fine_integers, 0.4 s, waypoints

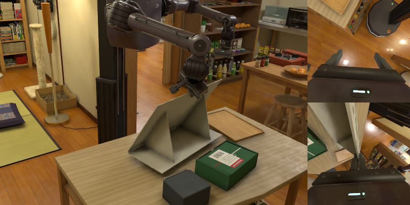R 473 -313 1043, -24 67 -70, -82 25 51, 3. L 404 396 940, -2 -26 -97, -100 6 0, 100. Base. Camera 834 -1411 1494, -40 83 -40, 89 45 3
47251,-31319,104252,-14527,23491,11247,270,40442,39567,94033,20110,-21405,2650,10031,0,0,0

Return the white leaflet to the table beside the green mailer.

48271,-31992,101581,-14737,23393,11302,0,40477,39557,94017,20104,-21401,2661,10031,-1,0,3
